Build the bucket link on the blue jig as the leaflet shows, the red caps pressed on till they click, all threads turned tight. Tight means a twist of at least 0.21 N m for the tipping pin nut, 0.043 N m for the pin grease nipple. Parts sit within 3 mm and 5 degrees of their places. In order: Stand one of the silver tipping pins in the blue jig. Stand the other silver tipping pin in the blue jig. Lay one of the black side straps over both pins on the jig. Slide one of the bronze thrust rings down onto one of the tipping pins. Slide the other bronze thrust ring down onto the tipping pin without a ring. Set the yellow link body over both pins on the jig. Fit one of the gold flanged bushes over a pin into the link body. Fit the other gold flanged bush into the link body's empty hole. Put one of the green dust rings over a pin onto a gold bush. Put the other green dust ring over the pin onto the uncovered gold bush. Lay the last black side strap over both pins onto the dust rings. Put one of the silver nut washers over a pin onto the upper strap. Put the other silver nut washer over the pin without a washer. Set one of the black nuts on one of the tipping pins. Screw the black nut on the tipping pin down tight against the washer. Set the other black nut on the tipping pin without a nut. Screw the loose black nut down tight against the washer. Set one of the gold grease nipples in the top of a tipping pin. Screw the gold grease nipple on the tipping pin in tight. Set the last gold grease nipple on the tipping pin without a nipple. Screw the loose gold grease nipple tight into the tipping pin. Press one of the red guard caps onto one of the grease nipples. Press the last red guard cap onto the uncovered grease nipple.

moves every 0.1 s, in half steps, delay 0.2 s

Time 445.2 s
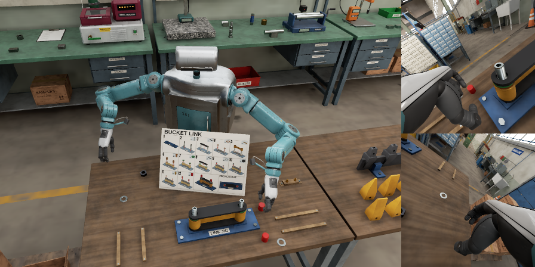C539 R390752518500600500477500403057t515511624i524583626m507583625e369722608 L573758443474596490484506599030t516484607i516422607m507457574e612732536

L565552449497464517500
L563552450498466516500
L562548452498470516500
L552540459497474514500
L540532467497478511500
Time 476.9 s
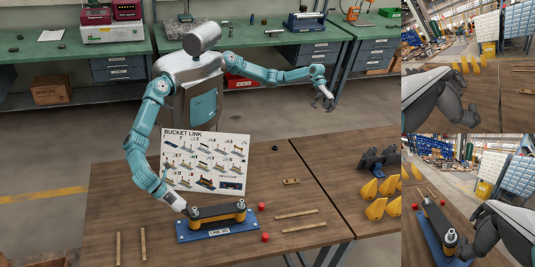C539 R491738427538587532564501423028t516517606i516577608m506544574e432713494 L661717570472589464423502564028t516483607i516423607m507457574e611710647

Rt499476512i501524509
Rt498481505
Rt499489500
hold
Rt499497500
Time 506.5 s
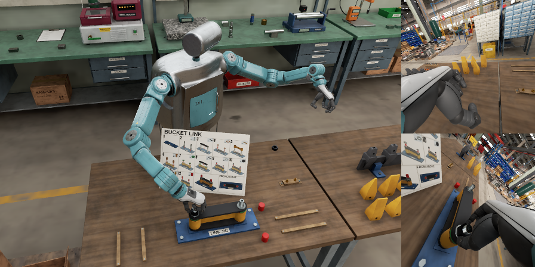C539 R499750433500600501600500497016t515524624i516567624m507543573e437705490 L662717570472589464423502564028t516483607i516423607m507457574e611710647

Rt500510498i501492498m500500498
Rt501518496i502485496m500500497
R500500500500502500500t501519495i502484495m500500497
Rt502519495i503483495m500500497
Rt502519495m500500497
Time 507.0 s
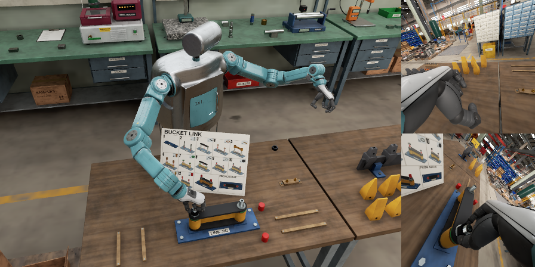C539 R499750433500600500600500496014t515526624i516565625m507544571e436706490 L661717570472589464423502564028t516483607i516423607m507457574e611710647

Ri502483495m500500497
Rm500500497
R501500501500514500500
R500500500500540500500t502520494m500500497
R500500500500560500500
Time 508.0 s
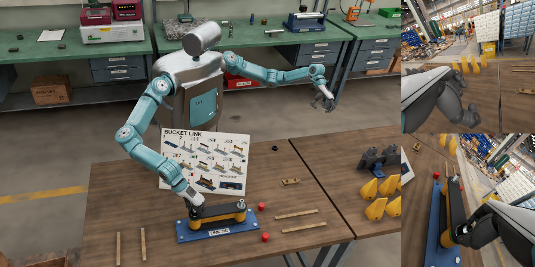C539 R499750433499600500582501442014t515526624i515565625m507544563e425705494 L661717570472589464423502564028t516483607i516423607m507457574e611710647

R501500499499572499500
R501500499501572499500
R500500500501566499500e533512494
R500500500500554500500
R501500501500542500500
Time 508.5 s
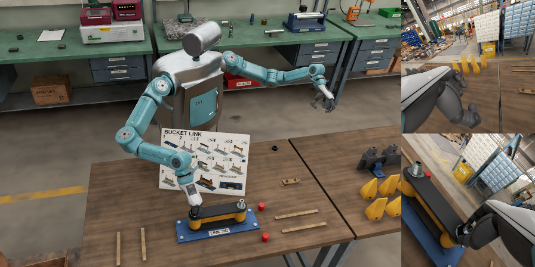C539 R499750433500600500530500405014t514526624i515565625m507544563e429708493 L661717570472589464423502564028t516483607i516423607m507457574e611710647

R500500500501538501500
R500500500501538501500
R501500501500538500500
R501500501500538500500
R501500501501538501500
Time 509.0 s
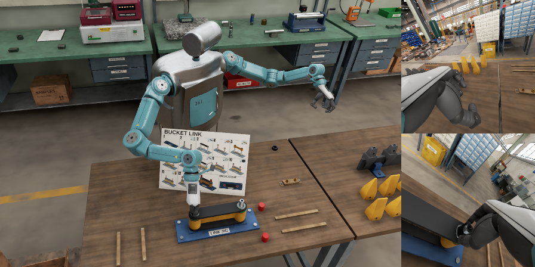C539 R499750433500600500492500400013t514526624i515566625m507544563e437711492 L662717570472589464423502564028t516483607i516423607m507457574e611710647

R501500501501528501500
R501500501500514500500
hold
hold
Rt504518495i503482494m500501500
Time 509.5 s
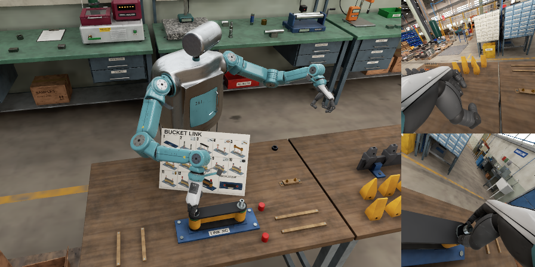C539 R499750433500600500468500405013t514527624i515566625m507544563e442712492 L661717570472589464423502564028t516483607i516423607m507457574e611710647

Rt503514497i502486496
Rt501505499i501495499
R500500500500498500500t499500500i500501500m500499500
R500500500500496500500t500499500i500501500m500499500
R500500500501490501500t500498500i500501500
R501502499501460501500t500498500i500502500
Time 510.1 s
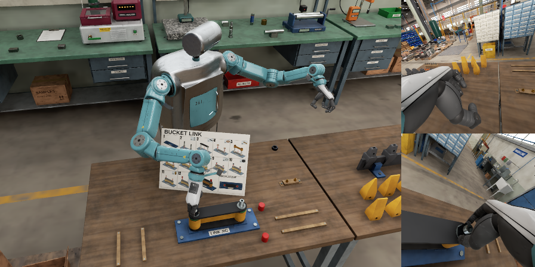C539 R499750433500600500470500405016t514525624i515568625m507544563e442712492 L661717570472589464423502564028t516483607i516423607m507457574e611710647

R501502499500426500500t500494500i500506500m500500502
R499500501499410499500i500506500m500499506e423470507
R499498501500406497500t501496500m499499508
R500498500501404499500
R499498499501404499500m500501505
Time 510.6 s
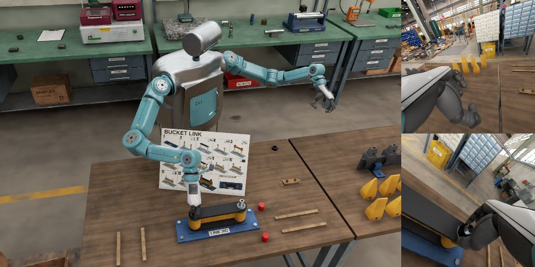C539 R499750433499600500521500402024t514520624i515574625m507543567e428707493 L661717570472589464423502564028t516483607i516423607m507457574e611710647

R499498499500404497500
R500498497500404497500i500499500m500500502
R500498497500404500500m500500502
R501500499500404500500t500503500i500497500
R500500500500404500500t501505499i501495499m500501500
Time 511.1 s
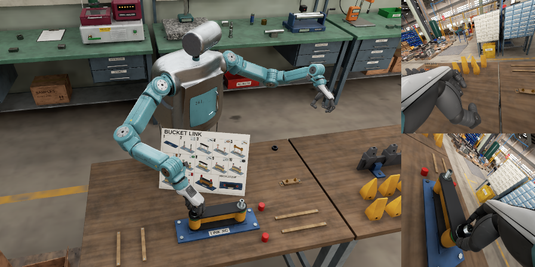C539 R499750433499600501588501453025t515519624i515575625m506543573e428705492 L661717570472589464423502564028t516483607i516423607m507457574e611710647

R501500501500410497500t500502500i500498500m499500500
R501498501499442499500t500504500i500495500
Rm500500501
R500500500500498503500t500498500i500495500
R500500500i500495500
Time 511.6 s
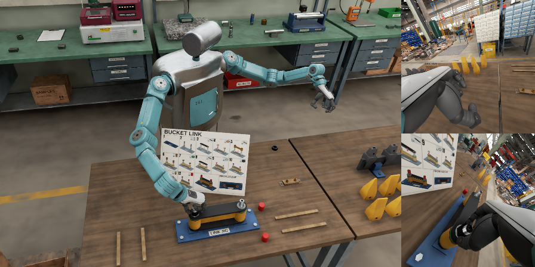C539 R499750433501600500598499519019t515523624i515570625m506543574e444703488 L662717570472589464423502564028t516483607i516423607m507457574e611710647

R500500500500504500500i500495500
Rt500499500i500495500
Rt500501500i500498499
Rt500508499i501493498m500500498
Rt501515497i502486495m500500497
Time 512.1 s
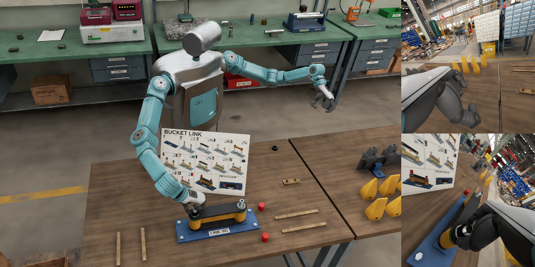C539 R499750434500600500598500518019t515520624i515565626m506544575e444703488 L662717570472589464423502564028t516483607i516423607m507457574e611710647

Rt501519496i503481494
Rm500500497
R499500499500508500500t501518496i503480494m500500497
R499500499500522500500i503480493m500500497
R499500499500534500500m500500497
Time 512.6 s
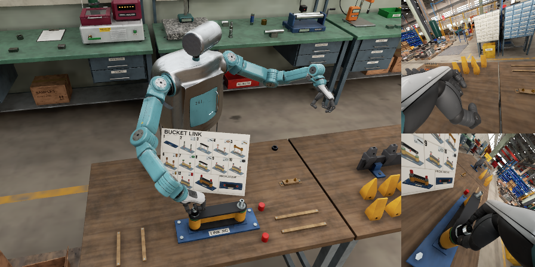C539 R499750433500600500599500516014t515525624i515564625m506544570e443703488 L662717570472589464423502564028t516483607i516423607m507457574e611710647

R499500499500540500500t502518495m500500497
R499500499500542500500
R499500499500544500500i503481493m500500497
R499500499500544500500
R499500501500544500500m500500497
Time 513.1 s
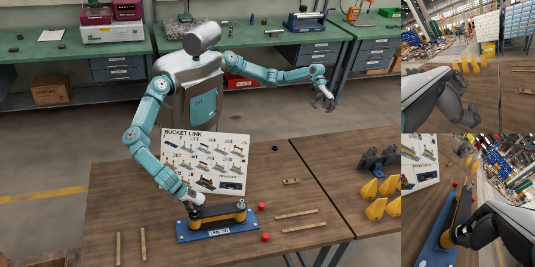C539 R499750433500600500598500481014t515525624i515564625m507544566e432705491 L662717570472589464423502564028t516483607i516423607m507457574e611710647

R499500501500542500500e467490506
R500500500500542500500
R500500500500544500500m500501499
R499500501500544500500
R499500501500538500500
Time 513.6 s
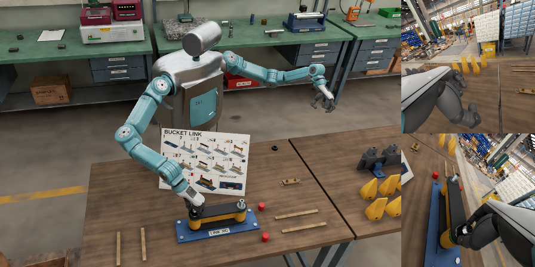C539 R499750433500600500584501445015t515525624i515564625m507544563e425704493 L662717570472589464423502564028t516483607i516423607m507457574e611710647

R499500501500530500500
R499500501500524500500
R499500501500522500500
R500500503500522500500
R500500503500522500500
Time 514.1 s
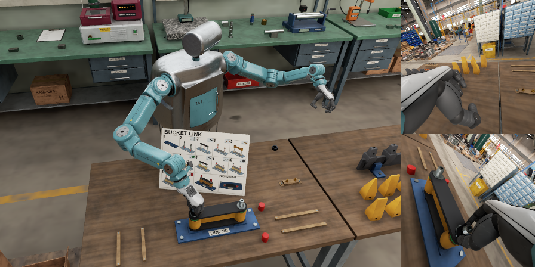C539 R499750433500600500566500425015t515525624i515564625m507545563e424704494 L662717570472589464423502564028t516483607i516423607m507457574e611710647

R500500503500520500500
R501500501500520500500
R501500501501522501500
R500500503501522501500
R500500503500522500500
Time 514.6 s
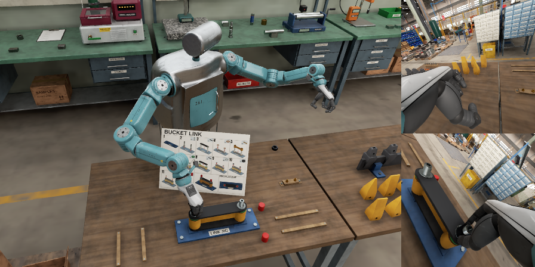C539 R499750433500600500550500413015t515525624i515564625m507545563e425705494 L661717570472589464423502564028t516483607i516423607m507457574e611710647

R501500501500522500500
R501500501500522500500
R501500501500522500500
R500500503500520500500
R501500501501520501500
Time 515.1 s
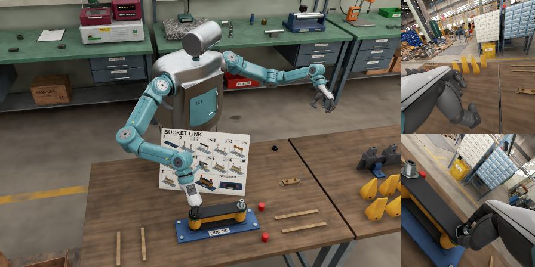C539 R499750433500600500532500405015t515525624i515564625m507545563e427707493 L661717570472589464423502564028t516483607i516423607m507457574e611710647

R501500501501522501500
R503500503500522500500
R501500504500522500500
R500500503500522500500
R501500501501520501500
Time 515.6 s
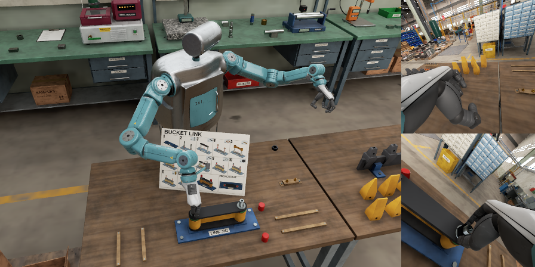C539 R499750433500600500513500401015t514525624i515564625m507545563e431708493 L661717570472589464423502564028t516483607i516423607m507457574e611710647

R503500503501520501500
R503500503500522500500t504517496
R503500503500522500500
R503500503500522500500
R503500503500520500500
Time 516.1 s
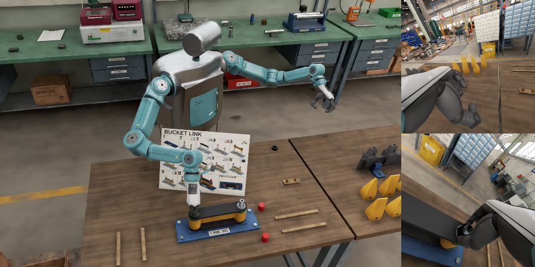C539 R498750433500600500493500400015t515525624i515564625m507545563e435710492 L661717570472589464423502564028t516483607i516423607m507457574e611710647

R503500503500520500500e520498495
R503500503501522501500
R503500503501522501500
R504500502501520499500
R504500502500520500500
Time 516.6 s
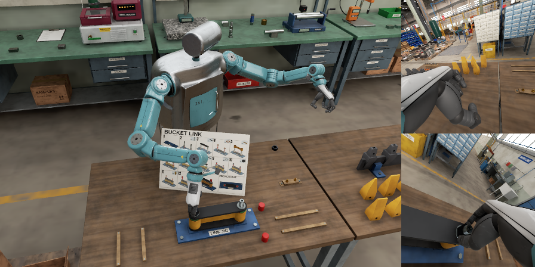C539 R498750433500600500473500404015t515525624i515564625m507545563e440711491 L661717570472589464423502564028t516483607i516423607m507457574e611710647

R504500502500522500500
R504500504500518500500
hold
hold
R500500500500500500500
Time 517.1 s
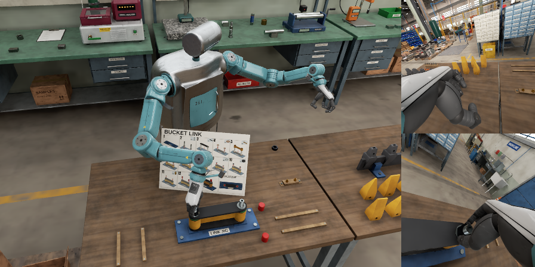C539 R498750433500600499459499409015t515525624i515564625m507545563e445712491 L661717569472589464423502564028t516483607i516423607m507457574e611710647

hold
hold
R501500501
R500500500
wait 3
Rt502516496i503481494
R503500500t501508498i501491497
R504500502501498501500t500499500i500501500
R504500502503496500500
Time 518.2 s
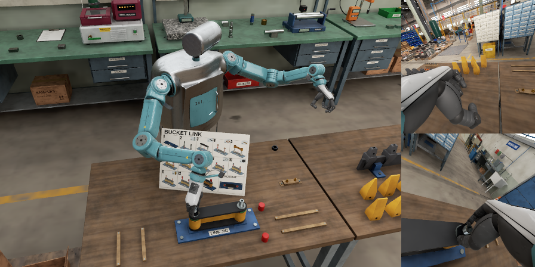C539 R498750433500600499459500409015t516525624i515564625m507545563e445712491 L661717570472589464423502564028t516483607i516423607m507457574e611710647

R504500502501490499500t500498500i500501500
R501500501500460500500t500498500i500501500
R500500500500426500500t500496500i500502500
R499500501500408500500t500495500i500507499m500499505
R499500501499406499500t500497500i501508499m500498507
